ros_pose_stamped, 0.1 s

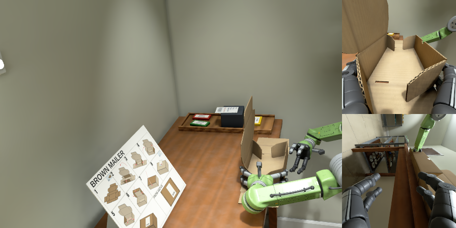R 437 -189 704, 32 95 -5, 2 5 100, 82, tips 18 -49 147, 18 50 146, -18 49 146, -18 -49 146. L 546 97 808, 2 -98 -21, -100 -2 0, 126, tips 18 86 137, 18 -84 141, -18 -82 140, -18 86 138. Base. Camera 374 1415 1638, 34 -86 -38, -94 -32 -12
right_pose: {position: {x: 0.4373, y: -0.1889, z: 0.7045}, orientation: {x: 0.118, y: 0.716, z: 0.679, w: 0.110}}
right_gripper: {position: 0.0824}
right_thumb: {thumb_x: 0.0180, thumb_y: -0.0488, thumb_z: 0.1467}
right_index: {index_x: 0.0184, index_y: 0.0496, index_z: 0.1463}
right_middle: {middle_x: -0.0184, middle_y: 0.0485, middle_z: 0.1463}
right_ring: {ring_x: -0.0184, ring_y: -0.0486, ring_z: 0.1462}
left_pose: {position: {x: 0.5461, y: 0.0967, z: 0.8076}, orientation: {x: 0.555, y: -0.544, z: 0.450, w: 0.439}}
left_gripper: {position: 0.1261}
left_thumb: {thumb_x: 0.0180, thumb_y: 0.0859, thumb_z: 0.1371}
left_index: {index_x: 0.0184, index_y: -0.0845, index_z: 0.1406}
left_middle: {middle_x: -0.0184, middle_y: -0.0823, middle_z: 0.1402}
left_ring: {ring_x: -0.0184, ring_y: 0.0861, ring_z: 0.1381}
base: {forward: 0.0000, left: 0.0000, turn_left: 0.000}

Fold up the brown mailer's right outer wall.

right_pose: {position: {x: 0.4590, y: -0.1887, z: 0.7192}, orientation: {x: 0.121, y: 0.720, z: 0.674, w: 0.110}}
right_gripper: {position: 0.0820}
right_thumb: {thumb_x: 0.0180, thumb_y: -0.0487, thumb_z: 0.1467}
right_index: {index_x: 0.0184, index_y: 0.0493, index_z: 0.1463}
right_middle: {middle_x: -0.0184, middle_y: 0.0489, middle_z: 0.1463}
right_ring: {ring_x: -0.0184, ring_y: -0.0489, ring_z: 0.1462}
left_pose: {position: {x: 0.5464, y: 0.0965, z: 0.8070}, orientation: {x: 0.555, y: -0.544, z: 0.450, w: 0.441}}
left_thumb: {thumb_x: 0.0180, thumb_y: 0.0861, thumb_z: 0.1365}
left_index: {index_x: 0.0184, index_y: -0.0813, index_z: 0.1419}
left_middle: {middle_x: -0.0184, middle_y: -0.0711, middle_z: 0.1450}
left_ring: {ring_x: -0.0184, ring_y: 0.0733, ring_z: 0.1439}
base: {forward: 0.0001, left: 0.0000, turn_left: 0.000}
